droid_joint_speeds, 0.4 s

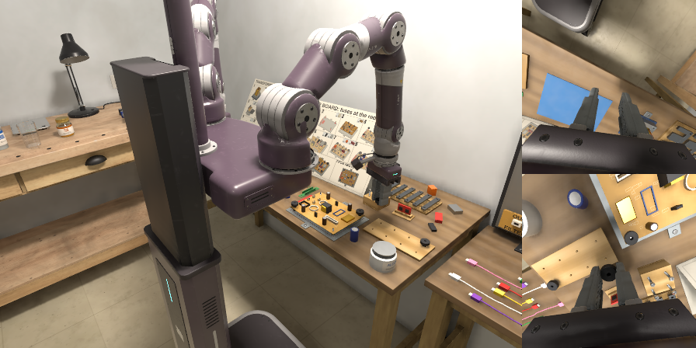R joints 1 51 18 101 -3 10 18, 428 -194 99, 0 -1 -100, 27 96 -1, 24. L joints 53 32 27 117 0 5 -36, 239 422 157, -1 -1 -100, -29 96 0, 33. Torso joints 816. Base. Camera -385 -696 678, 52 71 -47, 79 -61 -5

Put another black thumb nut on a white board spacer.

[-0.56, 0.00, 0.00, -0.04, -0.09, 0.03, -0.75, 1.00, -0.01, 0.00, 0.00, 0.00, 0.00, 0.00, 0.01, 0.65, 0.000, 0.000, 0.000, 0.000]
